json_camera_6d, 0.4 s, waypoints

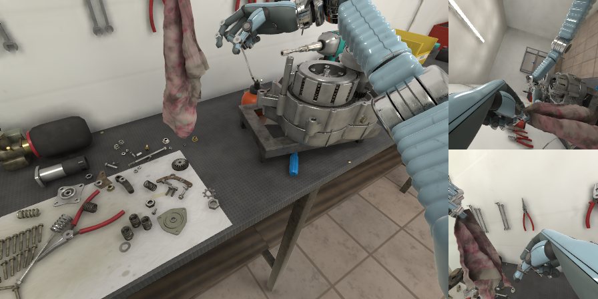R 11 -246 540, -59 81 1, -70 -51 51, 15, tips 17 61 127, 16 116 128, 7 70 81, -9 63 72, -20 61 62. L -93 -297 384, 14 20 97, -96 27 8, 0, tips 18 -82 125, 17 -97 128, 6 -58 80, -9 -58 63, -21 -61 52. Head -19 41. Camera 1356, 0 -75 -66
{"right": {"position": [0.011, -0.246, 0.540], "rotation": [-0.415, -0.292, -0.862, -0.695, -0.509, 0.507], "gripper": 0.015, "thumb": [0.017, 0.061, 0.127], "index": [0.016, 0.116, 0.128], "middle": [0.007, 0.070, 0.081], "ring": [-0.009, 0.063, 0.072], "little": [-0.020, 0.061, 0.062]}, "left": {"position": [-0.093, -0.297, 0.384], "rotation": [0.246, 0.941, -0.233, -0.959, 0.271, 0.083], "gripper": 0.000, "thumb": [0.018, -0.082, 0.125], "index": [0.017, -0.097, 0.128], "middle": [0.006, -0.058, 0.080], "ring": [-0.009, -0.058, 0.063], "little": [-0.021, -0.061, 0.052]}, "head": [-0.325, 0.721]}

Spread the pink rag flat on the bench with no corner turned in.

{"right": {"position": [0.009, -0.214, 0.499], "rotation": [-0.480, -0.396, -0.783, -0.529, -0.581, 0.619], "gripper": 0.010, "thumb": [0.016, 0.064, 0.127], "index": [0.016, 0.111, 0.128], "middle": [0.007, 0.069, 0.080], "ring": [-0.010, 0.063, 0.070], "little": [-0.019, 0.061, 0.062]}, "left": {"position": [-0.092, -0.297, 0.383], "rotation": [0.245, 0.941, -0.232, -0.959, 0.270, 0.083], "gripper": 0.000, "thumb": [0.019, -0.102, 0.116], "index": [0.022, -0.073, 0.119], "middle": [0.006, -0.058, 0.075], "ring": [-0.010, -0.058, 0.063], "little": [-0.021, -0.061, 0.053]}, "head": [-0.325, 0.721]}
